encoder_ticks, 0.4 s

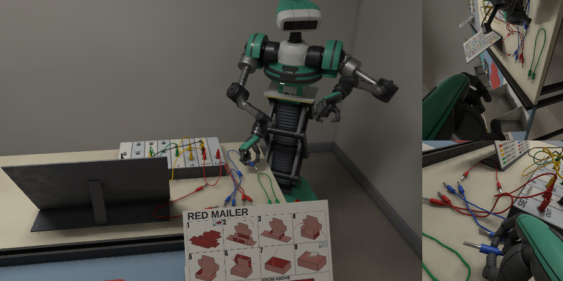R joints 56 6 -56 64 4 -73 106, 669 -22 38, 32 31 -89, 67 -74 -2, 1, tips 18 34 106, 20 57 107, 6 44 67, -10 40 60, -21 39 54. L joints 46 64 -29 114 60 -50 -48, 592 266 273, 76 28 -58, -35 94 -1, 18, tips 17 -24 106, 17 -70 107, 7 -44 74, -10 -41 66, -21 -39 59. Torso joints 264. Base. Camera 2020 352 924, -81 -34 -48, -39 92 0
2688,2118,1414,2777,2090,1219,3252,1,18,34,106,20,57,107,6,44,67,-10,40,60,-21,39,54,2567,2771,1720,3350,2725,1478,1499,18,17,-24,106,17,-70,107,7,-44,74,-10,-41,66,-21,-39,59,264,0,0,2048

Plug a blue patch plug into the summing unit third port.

2785,2141,1428,2843,2225,1097,3008,1,19,47,99,21,45,100,6,44,63,-10,41,57,-21,40,52,2567,2772,1721,3351,2725,1477,1500,18,17,-24,106,17,-70,107,7,-44,74,-10,-41,66,-21,-40,59,264,0,0,2048
